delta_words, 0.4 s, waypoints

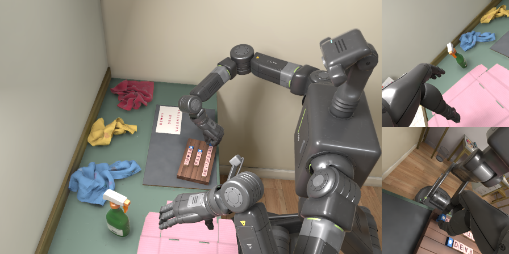R 164 962 892, 0 100 0, 97 0 -24, 5, tips 15 32 124, 16 59 125, 6 45 62, -10 43 56, -22 41 51. L 51 738 411, 0 100 0, 98 0 -22, 96, tips 15 12 123, 21 -106 124, 4 -106 125, -13 -107 122, -28 -104 102. Base. Camera 1014, 6 70 71, 100 -8 0

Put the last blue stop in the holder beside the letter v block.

R down 9 tipaway 0 close 5t501513496i502489497m500500500r500500500l501499501 L right 0 tipaway 0 B500501500
